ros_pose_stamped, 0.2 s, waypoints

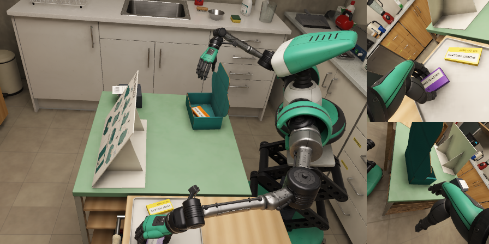R 522 -296 917, 0 0 -100, 26 96 0, 96, tips 15 -12 123, 21 106 124, 4 106 125, -12 107 122, -28 104 102. L 506 666 819, 1 -1 -100, -100 1 -1, 45, tips 15 -15 124, 21 -75 125, 4 -75 125, -13 -74 122, -27 -72 110. Base. Camera 366 1183 1683, 14 -79 -60, -97 -24 9
right_pose: {position: {x: 0.5217, y: -0.2960, z: 0.9166}, orientation: {x: -0.134, y: -0.991, z: 0.000, w: 0.001}}
right_gripper: {position: 0.0960}
right_thumb: {thumb_x: 0.0151, thumb_y: -0.0119, thumb_z: 0.1231}
right_index: {index_x: 0.0212, index_y: 0.1061, index_z: 0.1240}
right_middle: {middle_x: 0.0039, middle_y: 0.1060, middle_z: 0.1252}
right_ring: {ring_x: -0.0124, ring_y: 0.1069, ring_z: 0.1219}
right_little: {little_x: -0.0281, little_y: 0.1043, little_z: 0.1023}
left_pose: {position: {x: 0.5057, y: 0.6664, z: 0.8194}, orientation: {x: -0.703, y: 0.711, z: -0.005, w: 0.000}}
left_gripper: {position: 0.0450}
left_thumb: {thumb_x: 0.0154, thumb_y: -0.0150, thumb_z: 0.1243}
left_index: {index_x: 0.0207, index_y: -0.0753, index_z: 0.1253}
left_middle: {middle_x: 0.0039, middle_y: -0.0746, middle_z: 0.1253}
left_ring: {ring_x: -0.0129, ring_y: -0.0738, ring_z: 0.1215}
left_little: {little_x: -0.0272, little_y: -0.0716, little_z: 0.1095}
base: {forward: 0.0000, left: 0.0000, turn_left: 0.000}

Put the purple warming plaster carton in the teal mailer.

right_pose: {position: {x: 0.5220, y: -0.2956, z: 0.9166}, orientation: {x: -0.134, y: -0.991, z: 0.000, w: 0.001}}
right_thumb: {thumb_x: 0.0156, thumb_y: -0.0121, thumb_z: 0.1231}
right_index: {index_x: 0.0212, index_y: 0.1063, index_z: 0.1239}
right_middle: {middle_x: 0.0039, middle_y: 0.1062, middle_z: 0.1252}
right_ring: {ring_x: -0.0124, ring_y: 0.1071, ring_z: 0.1219}
right_little: {little_x: -0.0280, little_y: 0.1044, little_z: 0.1023}
left_pose: {position: {x: 0.5059, y: 0.6665, z: 0.8270}, orientation: {x: -0.703, y: 0.712, z: -0.004, w: -0.001}}
left_gripper: {position: 0.0300}
left_thumb: {thumb_x: 0.0154, thumb_y: -0.0341, thumb_z: 0.1212}
left_index: {index_x: 0.0207, index_y: -0.0665, index_z: 0.1242}
left_middle: {middle_x: 0.0040, middle_y: -0.0682, middle_z: 0.1242}
left_ring: {ring_x: -0.0127, ring_y: -0.0712, ring_z: 0.1210}
left_little: {little_x: -0.0273, little_y: -0.0714, little_z: 0.1095}
base: {forward: 0.0001, left: 0.0001, turn_left: 0.000}
